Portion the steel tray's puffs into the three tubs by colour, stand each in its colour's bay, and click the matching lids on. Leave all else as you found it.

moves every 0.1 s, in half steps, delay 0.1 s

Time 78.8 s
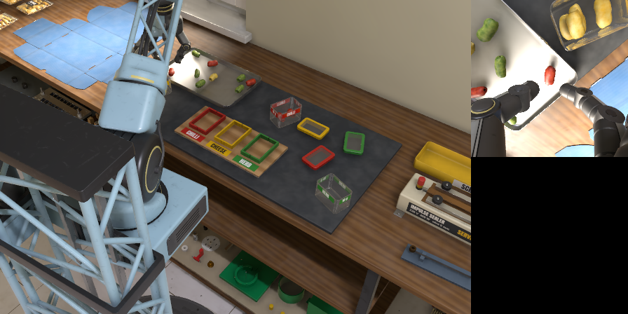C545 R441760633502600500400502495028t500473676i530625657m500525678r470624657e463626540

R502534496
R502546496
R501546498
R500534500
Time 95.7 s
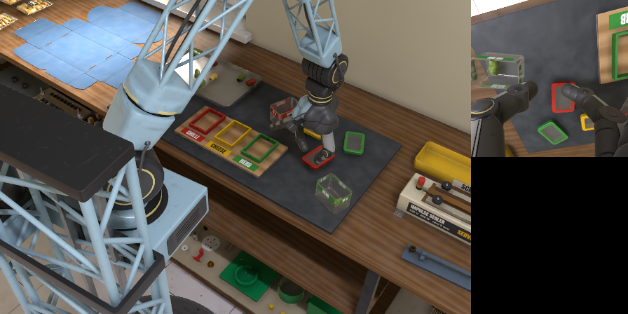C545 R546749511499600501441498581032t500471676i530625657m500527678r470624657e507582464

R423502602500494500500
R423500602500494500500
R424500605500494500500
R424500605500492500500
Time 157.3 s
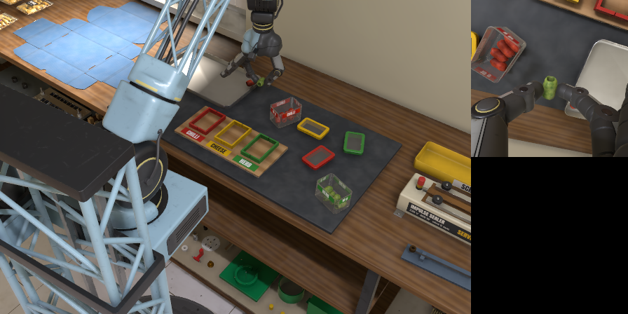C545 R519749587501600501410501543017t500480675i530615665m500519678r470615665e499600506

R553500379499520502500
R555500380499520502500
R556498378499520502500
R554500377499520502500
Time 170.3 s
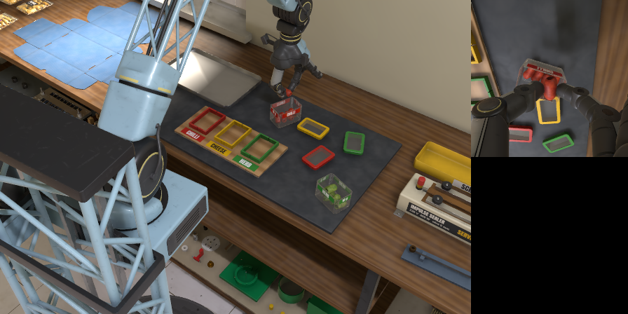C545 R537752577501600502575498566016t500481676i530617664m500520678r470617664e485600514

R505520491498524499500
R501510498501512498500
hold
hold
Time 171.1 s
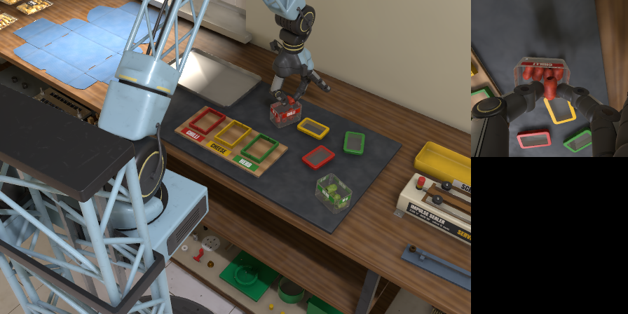C545 R538756574502600501587497550016t500481676i530616664m500520678r470616665e484602516

hold
Rt500498500m500501500
Ri500501500m500501500r500501500
Rt500496500i500501500m500503500r500501500
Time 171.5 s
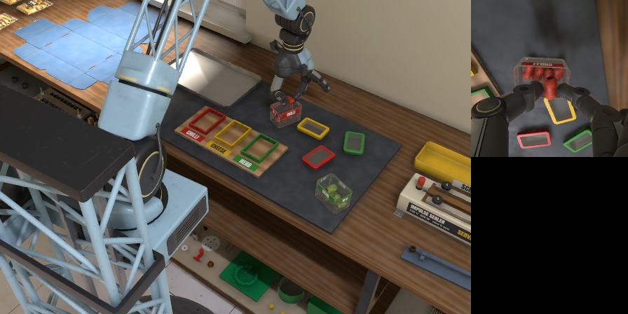C545 R538756574502600501587497550019t500479676i530617664m500521678r470617664e484602516

Rt500494500i500503498m500504500r500503498
Ri500505496m500503500r500505496
Ri500506495m500501500r500506495
R500498500i500505496r500505496
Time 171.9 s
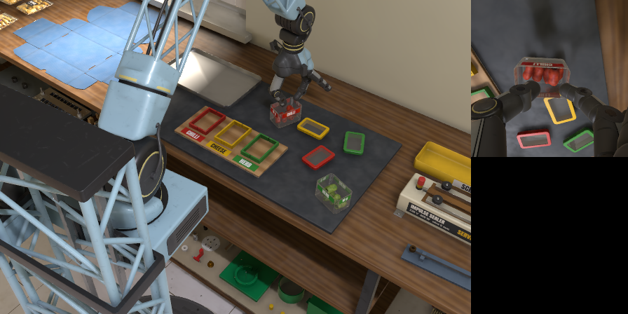C545 R538756574502600501587497550027t500474676i530620661m500525678r470620661e484602516

R500488500t500496500i500503497m500504500r500503497
R500476500t500493500m500507500
R500466500499500502500t500490500i500503497m500510500r500503497
R500462500498500504500t500491500m500508500
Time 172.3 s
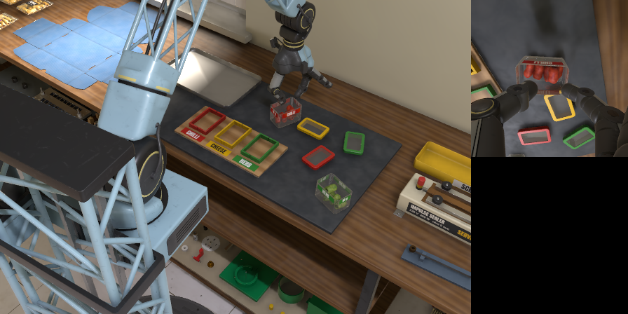C545 R538753574502600501587498550036t500470676i530621660m500529678r470621660e483600515

R502470501
R500480500496500503500
R500490500i500504496r500504496
hold
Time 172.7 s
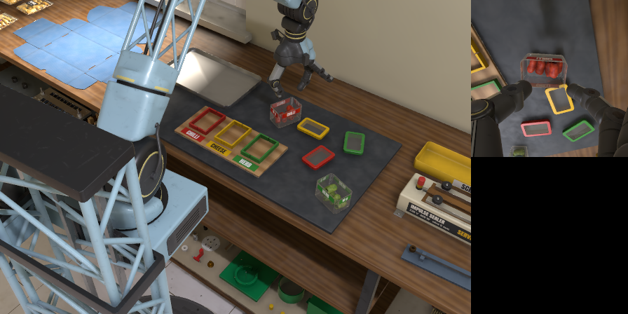C545 R538747574500600500587500550050t500462676i530622660m500535678r470622660e483598513

R501500498
Ri500503497r500503497
Ri500504496r500504496
Rt500492502i500499500m500508502r500499500
Rt500474505i500493506m500526505r500493506
Rt500457503i500482512m500538503r500482512
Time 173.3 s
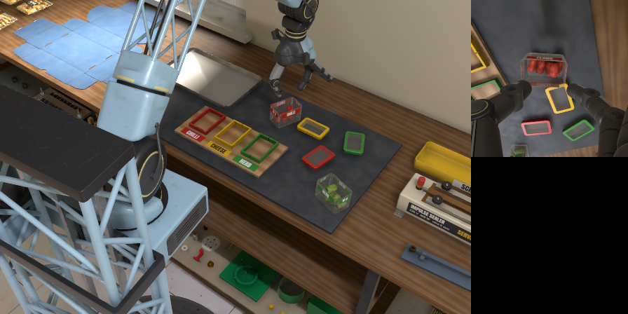C545 R538747574500600499587500550052t500461677i530621660m500537678r470621661e483598513

Rt500453498i500475514m500546498r500475514
Rt500468496i500479511
Ri500486506
Rt500490496m500506498r500496501
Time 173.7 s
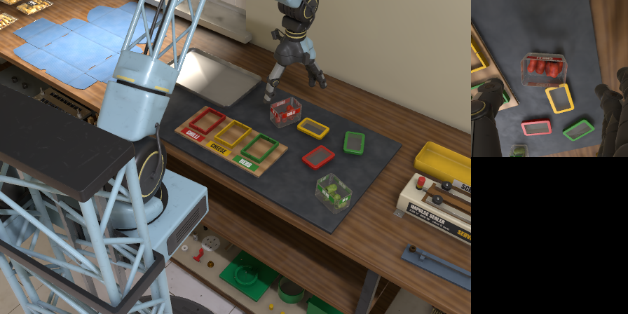C545 R538747574500600499587500550145t500416679i530597676m500584680r470595677e483598513

hold
R500500500502498501500t500498498i500497500m500500499r500497500
R500500500502490501500t500504499i500494500m500496499r500494500
R498500499500480500500t500508500i500492500m500492500r500491500
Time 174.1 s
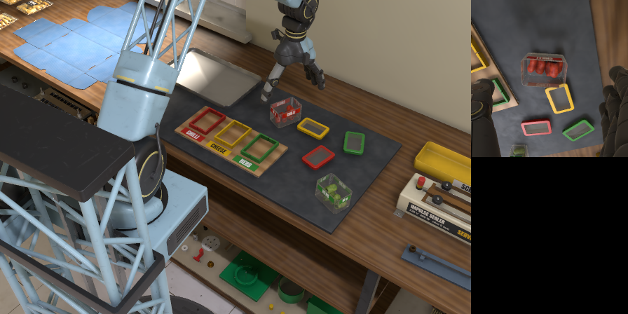C545 R538747574500600500586500550152t500408676i530590678m500590678r470591678e483598513

R496500498500474500500t500510500i500491500m500490500r500490500
R495500497500472500500t500511500i500490500m500490500r500490500
R495500497500470500500t500509500i500489500m500489500r500490500
R494502499500466500500t500507500i500489500m500489500r500489500
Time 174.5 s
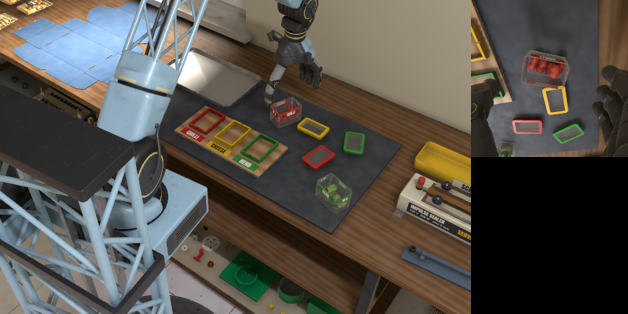C545 R538747574500600500577500564137t500419676i530579678m500578679r470579678e485597511

R496502498500464500500t500506500i500489500m500489500r500489500
R496502498500464500500t500506500i500489500m500489500r500489500
R496504498500462500500t500507500i500489500m500489500r500489500
R496506500500460500500t500508500i500489500m500489500r500488500
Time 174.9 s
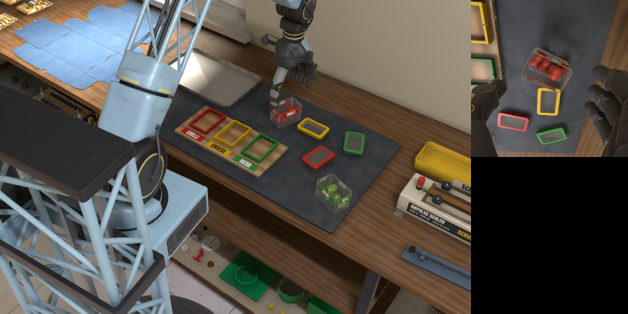C545 R537747574500600500558500582115t500427677i530565678m500565678r470565678e487597509

R496506498500460500500t500509499i500488500m500489500r500488500
R496504498500460500500t500509499i500489500m500489500r500489500
R496504498502460501500t500510500i500495500m500496500r500495500
R498506499502460501500t500510500i500496500m500495500r500496500
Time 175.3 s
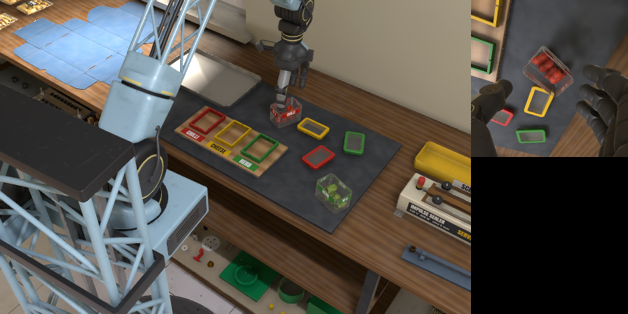C545 R536749573500600500531500595093t500436676i530552678m500552678r470552678e490597508

R498506499500460500500t500511500
R498506499500460500500t500499500i500499500m500499500r500499500
R498506499500460500500t500505500i500495500m500495500r500495500
R501506498500462500500t500501500i500499500m500499500r500499500
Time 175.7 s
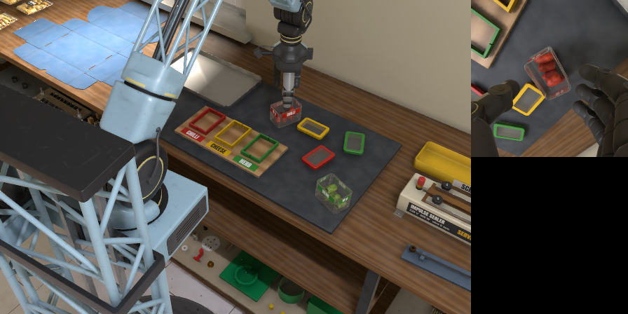C545 R536750573500600500502500600080t500445676i530548678m500548678r470549678e494597505

R500506500500464500500t500504500
R498506499499464502500t500504500
R498506499499466502500t500506500i500498500m500498500r500498500
R500504500500468500500t500512498i500494499m500494499r500494499
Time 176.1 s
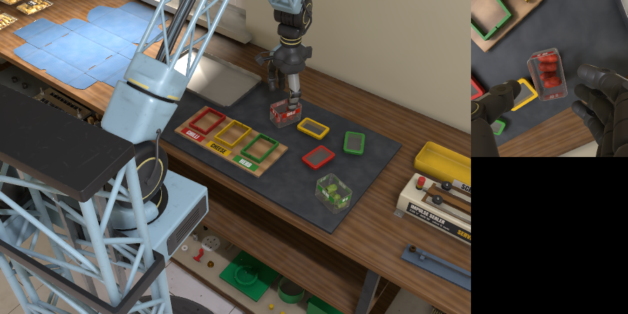C545 R535751573500600500475500597076t500447676i530547678m500547678r470547678e498598504

R500504500500472500500t500502500i500501500m500501500r500501500
R500504500500474500500t500499500
R501504498500482500500m500504500
R500502500500490500500
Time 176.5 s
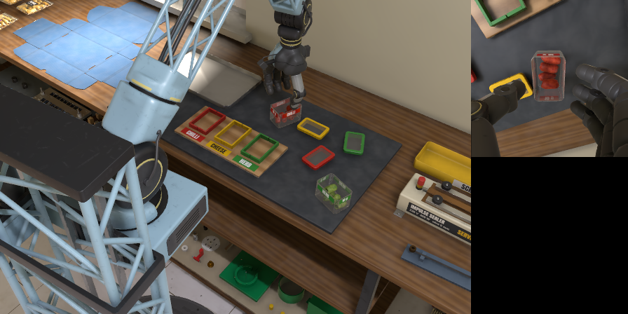C545 R536752573500600500455500589070t500453676i530546678m500546678r470546678e500599503

R497500501500496500500
hold
hold
hold
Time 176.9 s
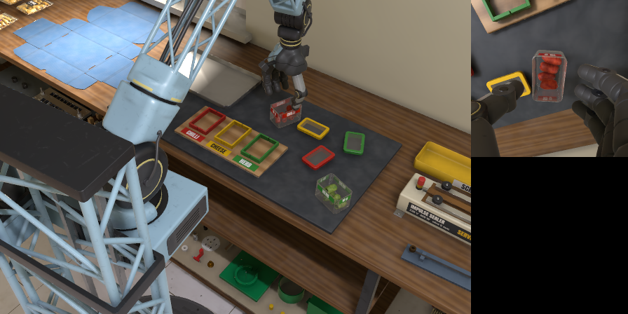C545 R535752573500600500450500587073t500451676i530547678m500547678r470547678e501599502

R503514499
R504530500
R504542500
R502542501
R500534500
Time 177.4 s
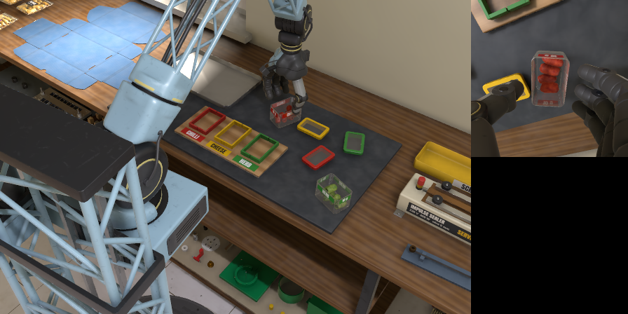C545 R536757573500600499450501587073t500451676i530547678m500547678r470547678e503602505

R500520500
R500508500
hold
hold
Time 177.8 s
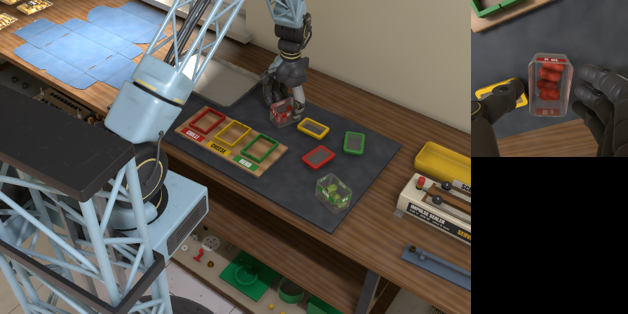C545 R536763573500600500450500587073t500451676i530547678m500547678r470547678e504605507

hold
Rt500502500i500498500m500498500r500498500
Rt500505500i500495500m500495500r500495500
hold
Rt500505500i500495500m500495500r500495500
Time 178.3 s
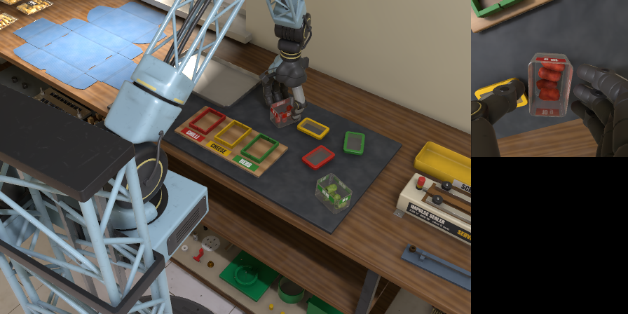C545 R536763573500600500450500587069t500453676i530545678m500545678r470545678e504605507

Rt500505500i500495500m500495500r500495500
Rt500505500i500495500m500495500r500495500
Rt500505500i500495500m500495500r500495500
Rt500505500i500495500m500495500r500495500
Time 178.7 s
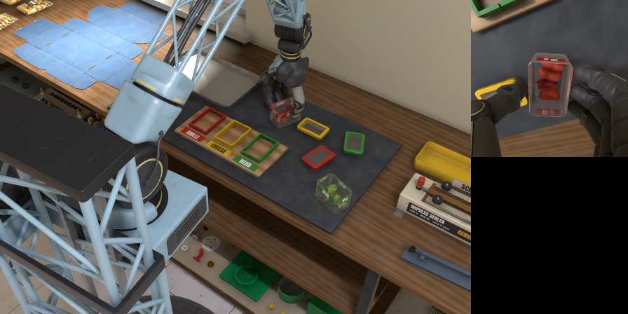C545 R536763573500600500450500587058t500458676i530539678m500539678r470540678e504605507

Rt500505500i500495500m500495500r500495500
Rt500501500i500495500m500495500r500495500
Rt500502500i500499500m500499500r500499500
Rt500506498i500498499m500498499r500498499
Rt500510498i500498499m500498499r500498499
Ri500497499m500497499r500497499
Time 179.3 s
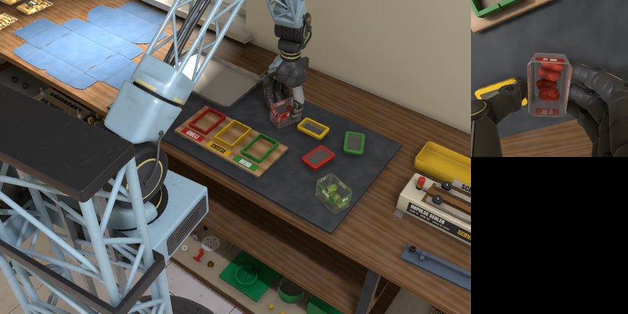C545 R536762573500600500450500587053t500460676i530536678m500536678r470536678e504605507

Ri500496499m500496499r500496499
R500492500i500495499m500495499r500495499
R500480500
R500460500
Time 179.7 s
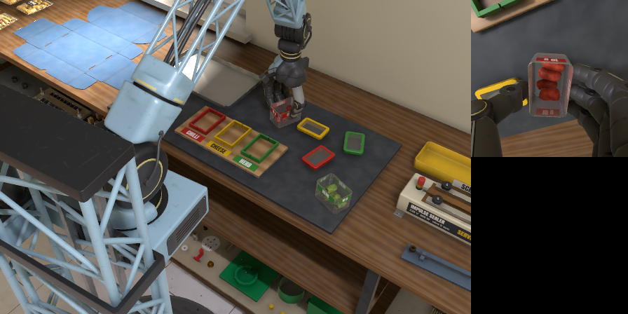C545 R536762573500600500450500587052t500461676i530537678m500536678r470536678e504605507

R498444499
R489426499502494501500
R477418497500490500500
R445432493500486500500
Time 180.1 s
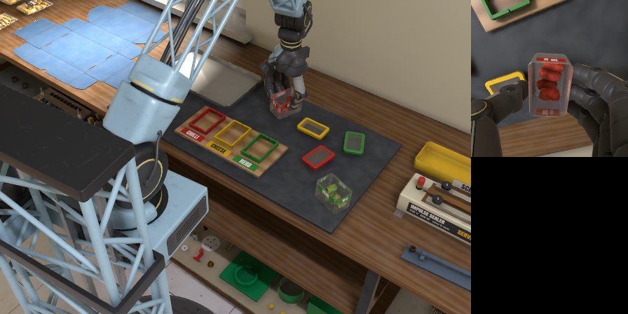C545 R535751573500600500449500586052t500461676i530537678m500536678r470536678e501598502

R413456492500484500500
R395482489499482502500
R390494489499480502500
R388500488502480501500
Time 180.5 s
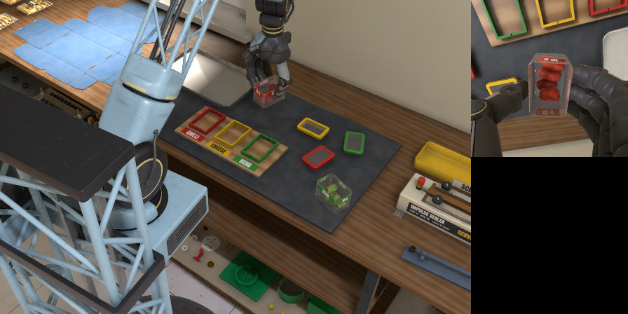C545 R519741571500600501440500580052t500461676i530537678m500536678r470536678e492589496

R387500487504480502500
R388498488505482503500
R390500489507482504500
R397510488507482504500
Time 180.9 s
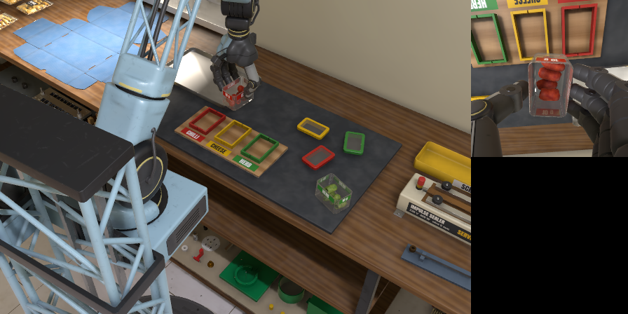C545 R496741569499600503429497570052t500461676i530537678m500536678r470536678e483583494

R411522489505484503500
R438536494505488503500
R463544496507494504500
R486538497507496504500
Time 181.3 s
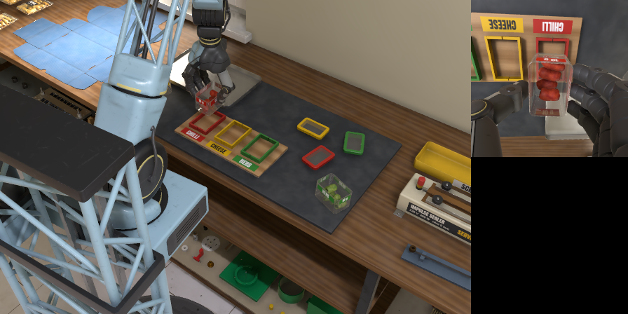C545 R478745567497600507421493561052t500461676i530537678m500536678r470536678e477582495

R497526496507498504500
hold
R500502500
hold
